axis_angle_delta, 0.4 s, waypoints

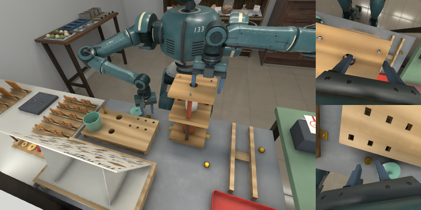R 293 -159 768, 0 0 -100, 49 -87 0, 41. L 328 134 1017, 0 0 -100, 1 100 0, 87. Base. Camera 851 144 1418, -66 -28 -69, -32 94 -7

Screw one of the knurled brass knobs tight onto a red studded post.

right position: 0.0 0.0 -3.1
left position: 0.2 0.4 4.2; rotation: -0.48 0.19 0.86 3.5
base: 0.0 0.0 0.0
